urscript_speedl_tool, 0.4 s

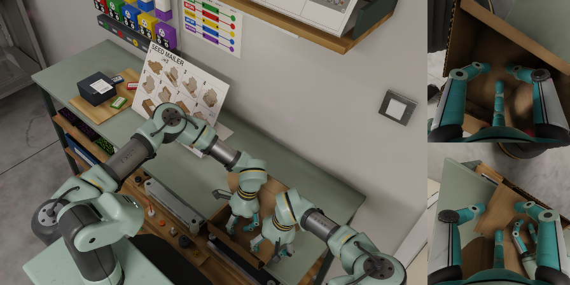R 168 1036 574, -12 99 10, -74 -16 65, 64, tips 0 -36 147, 34 20 146, -38 23 146. L 81 1085 666, -13 98 -14, -29 10 95, 33, tips 0 24 146, 22 -12 146, -22 -11 146. Base. Camera 1106, 0 72 69, 100 0 0

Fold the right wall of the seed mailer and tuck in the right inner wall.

speedl(in_tool([0.000, 0.027, 0.018, -0.10, 0.01, 0.00]), a=5) # right
rq_move(119) # right
set_thumb([0.000, 0.002, -0.001]) # right
set_index([0.000, -0.001, 0.000]) # right
set_middle([0.012, -0.009, 0.002]) # right
speedl(in_tool([0.000, 0.000, 0.000, 0.00, 0.00, 0.00]), a=5) # left
rq_move(189) # left
set_thumb([0.000, 0.000, 0.000]) # left
set_index([0.000, 0.000, 0.000]) # left
set_middle([0.002, -0.003, 0.001]) # left
set_base([0.000, 0.000, 0.000])
